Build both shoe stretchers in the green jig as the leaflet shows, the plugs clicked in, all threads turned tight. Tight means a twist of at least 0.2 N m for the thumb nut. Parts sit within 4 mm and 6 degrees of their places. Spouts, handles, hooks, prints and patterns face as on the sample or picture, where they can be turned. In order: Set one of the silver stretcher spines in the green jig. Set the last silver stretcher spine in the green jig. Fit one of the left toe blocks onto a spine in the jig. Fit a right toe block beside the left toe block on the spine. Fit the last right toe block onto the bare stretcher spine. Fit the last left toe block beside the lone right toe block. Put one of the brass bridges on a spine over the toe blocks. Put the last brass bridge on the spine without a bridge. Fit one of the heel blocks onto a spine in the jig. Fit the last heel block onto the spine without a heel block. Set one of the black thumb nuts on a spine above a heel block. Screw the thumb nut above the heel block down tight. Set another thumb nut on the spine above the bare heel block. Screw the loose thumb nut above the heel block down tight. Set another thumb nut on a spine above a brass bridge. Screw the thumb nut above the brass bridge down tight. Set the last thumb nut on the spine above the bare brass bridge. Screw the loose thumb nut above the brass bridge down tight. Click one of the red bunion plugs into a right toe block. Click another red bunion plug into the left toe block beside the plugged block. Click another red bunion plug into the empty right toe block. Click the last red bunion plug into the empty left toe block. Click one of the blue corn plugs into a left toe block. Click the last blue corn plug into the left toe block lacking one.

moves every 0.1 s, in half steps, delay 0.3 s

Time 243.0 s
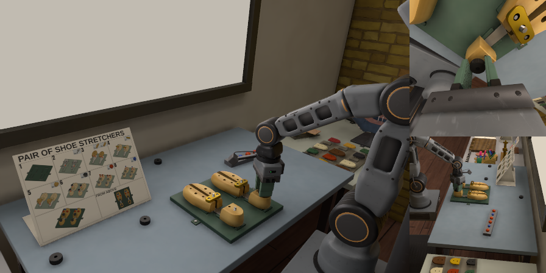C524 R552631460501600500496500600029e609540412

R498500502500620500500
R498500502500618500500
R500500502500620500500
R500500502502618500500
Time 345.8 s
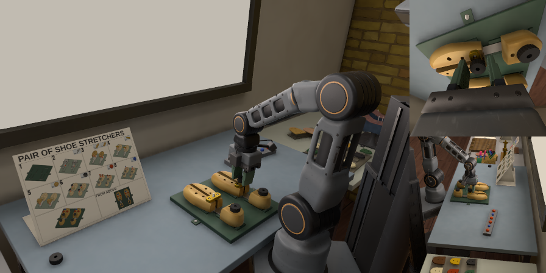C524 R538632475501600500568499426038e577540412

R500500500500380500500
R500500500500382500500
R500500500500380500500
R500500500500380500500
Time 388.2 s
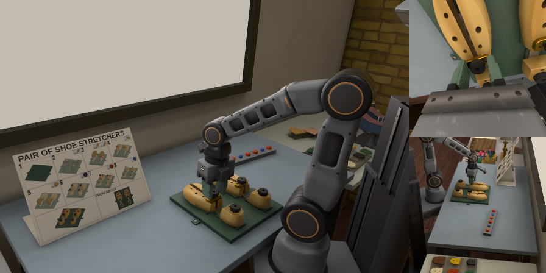C524 R515631454500600500575500566038e579540415

R500500500500382500500
R500500500500380500500
R500500500502380500500
R500500500502380500500
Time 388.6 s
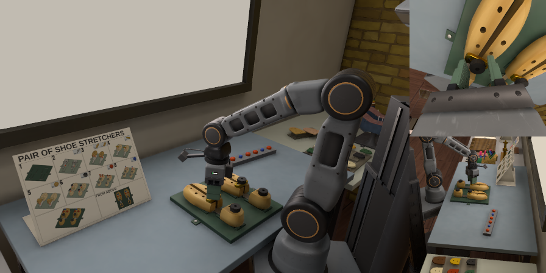C524 R515631454500600500502500600038e579540415

R500500500500382500500
R500500500500380500500
R500500500500380500500
R500500500502380500500
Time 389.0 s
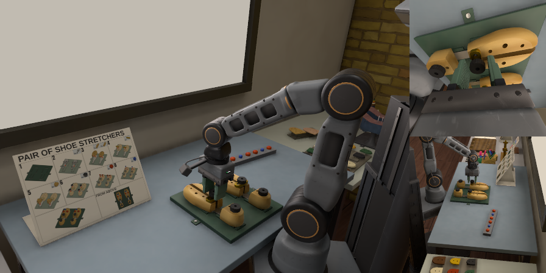C524 R515631454500600500426500567038e579540415

R500500500502380500500
R500500500500380500480
R500500500500380500500
R500500500500406500500
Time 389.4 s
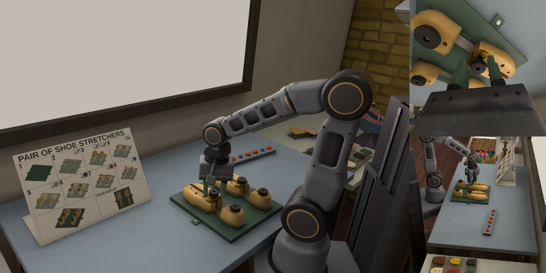C524 R515631454500600500401500488038e579540415

R500500500500452500500
hold
hold
hold
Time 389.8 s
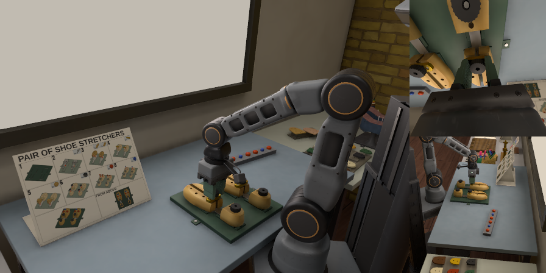C524 R515631454500600500434500425029e578540415

hold
R500500500500548500500
R500500500500594500500
R500500500500618500500
R500500500500618500500
R500500500500620500500
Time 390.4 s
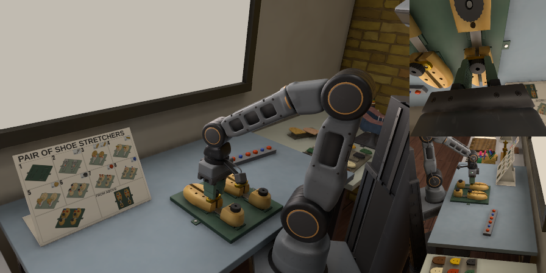C524 R515631454500600500428500431028e578540415

R500500500500620500500
R500500500500620500500
R498500500498618500500
R498500500500620502500
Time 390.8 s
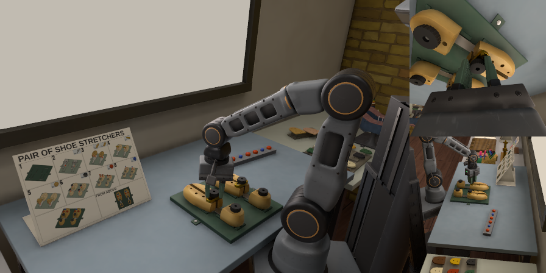C524 R515631454501600500400501508028e578540415

R500500500500620502500
R500500500498618502500
R500500500500620500500
R500500500500620500500
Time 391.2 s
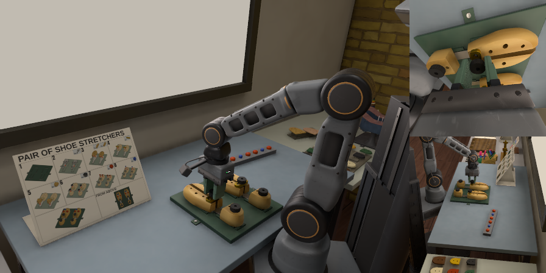C524 R515631454501600500441500581028e578540416

R500500502500618502500
R500500502500620502500
R500500502500620500500
R500500502500620500500
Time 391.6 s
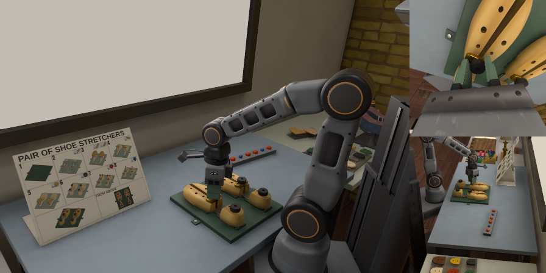C524 R515632454501600500521500598028e578540416

R500500502500618500500
R500500502500620500500
R500500502500620500500
R500500502500618500500
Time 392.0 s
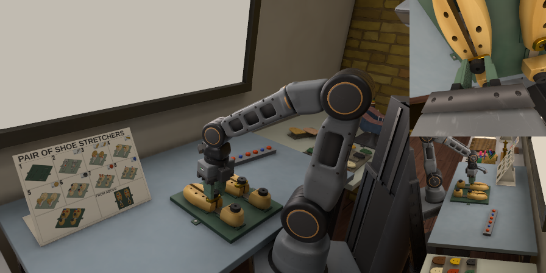C524 R515632454501600500588499548028e578540416

R500500502500618500500
R500500502500620500500
R500500502500620500500
R500500502500618500500
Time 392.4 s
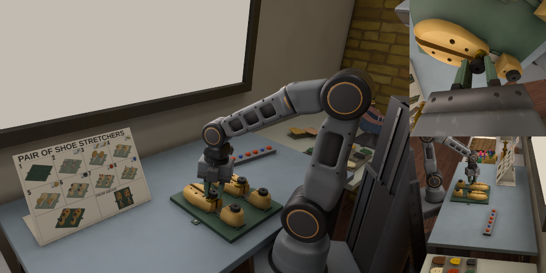C524 R515632454501600499594499466028e578540416

R500500500500620500500
R500500500500618500500
R500500500500610500500
R500500500500572500500
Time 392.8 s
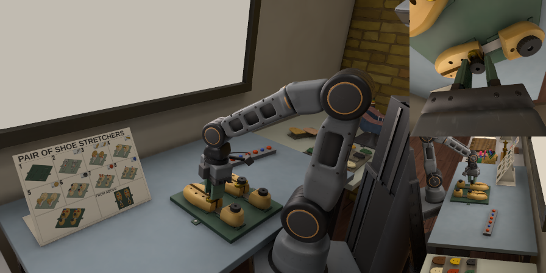C524 R515632454500600500536499407028e578540416

hold
hold
R500500500500500500500
R500500500500500500510
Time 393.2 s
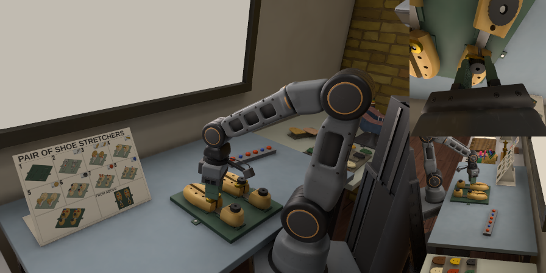C524 R515632454500600500465500406028e578540416

hold
hold
hold
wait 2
R500500500500492500500
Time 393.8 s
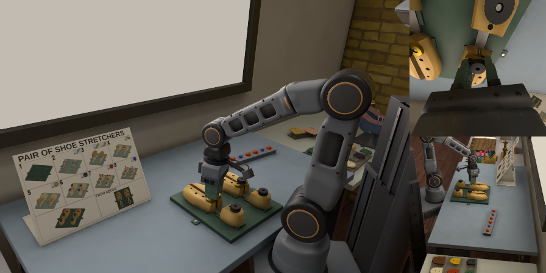C524 R515632454500600500464500407033e578540416

R500500500500454500500
R500500500500410500500
R502500500500386500500
R502500500500380500500
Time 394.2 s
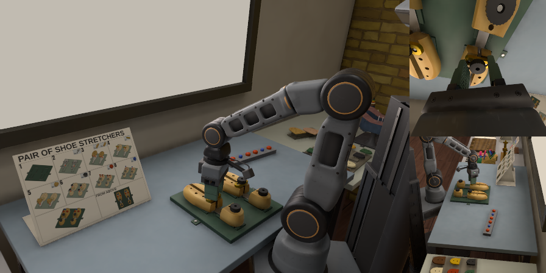C524 R515632454500600500468500405038e578540416

R500500500500382500500
R500500500500380500500
R500500500500380500500
R500500500500382500500
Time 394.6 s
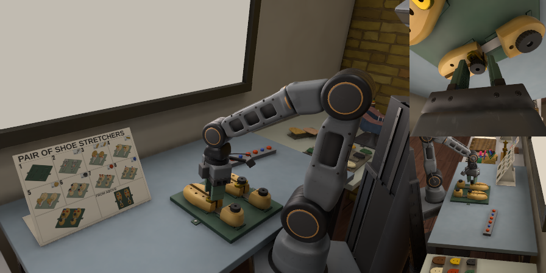C524 R515632454500600500545500411038e578540416

R500500502500382500500
R500500502500382500500
R500500500500382500500
R500500500500380500500
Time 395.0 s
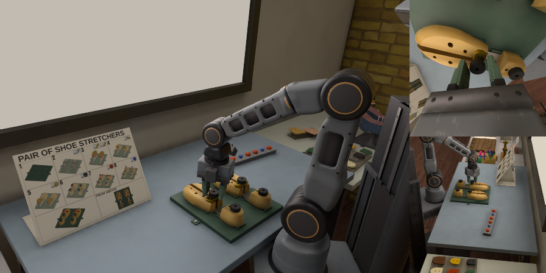C524 R515632454501600500597499476038e578540416

R500500500500380500500
R500500500500380502500
R498500500500380502500
R500498500502380500500
